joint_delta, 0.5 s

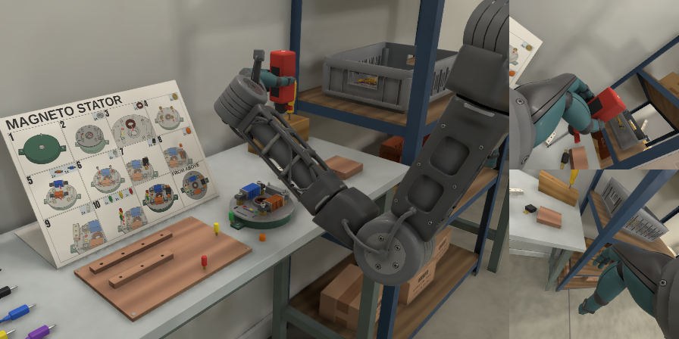R joints 82 30 -107 131 35 -89 107, 384 -30 109, 0 0 -100, 100 0 0, 86, tips 15 -4 125, 24 97 125, 6 98 125, -10 40 66. L joints 1 17 38 111 83 -67 34, 513 399 276, 42 -90 -11, -91 -42 1, 35, tips 16 -21 124, 20 -71 125, 4 -71 125, -13 -71 121. Torso joints 407. Base. Camera -473 733 529, 88 -25 -41, -27 -96 1

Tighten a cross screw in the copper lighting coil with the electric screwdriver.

R500499500499499500500499t500500500i501500500m500500500r500500500 L397453617544607417422485t503455481i500526491m501515495r501507499 B500500500
